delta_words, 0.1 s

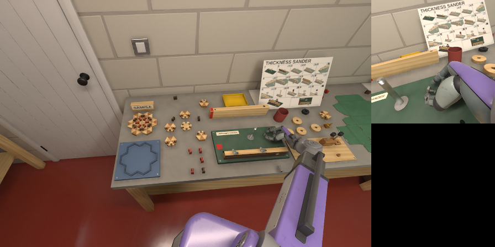R 453 786 523, -67 67 31, 43 1 90, 11, tips 15 26 122, 15 69 123, 7 36 86, -9 31 78, -18 32 70. Base. Camera 831, 0 80 61, 100 0 0

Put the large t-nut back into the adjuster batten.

R up 6 tipaway 0 open 1t500500500i500500500m500500499r500500499l500500500 B500500500
